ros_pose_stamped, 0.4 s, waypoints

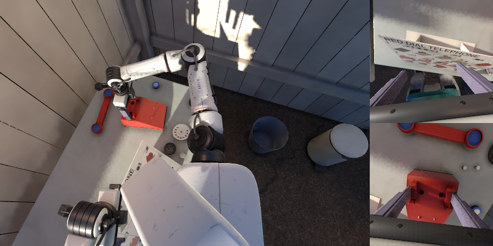R 384 -502 106, 1 1 -100, -8 -100 -1, 101. L 303 -33 318, 0 0 -100, 0 -100 0, 128. Base. Camera 103 -60 1058, 2 -36 -93, -100 -3 -1
right_pose: {position: {x: 0.3840, y: -0.5022, z: 0.1060}, orientation: {x: -0.999, y: 0.042, z: -0.004, w: 0.003}}
right_gripper: {position: 0.1012}
left_pose: {position: {x: 0.3026, y: -0.0327, z: 0.3179}, orientation: {x: 1.000, y: 0.000, z: 0.000, w: 0.000}}
left_gripper: {position: 0.1280}
base: {forward: 0.0000, left: 0.0000, turn_left: 0.000}

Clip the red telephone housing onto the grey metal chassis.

right_pose: {position: {x: 0.3841, y: -0.5023, z: 0.0992}, orientation: {x: -0.999, y: 0.043, z: -0.003, w: 0.003}}
right_gripper: {position: 0.0912}
left_pose: {position: {x: 0.3024, y: -0.0328, z: 0.3179}, orientation: {x: 1.000, y: 0.000, z: 0.000, w: 0.001}}
base: {forward: 0.0001, left: 0.0000, turn_left: 0.000}
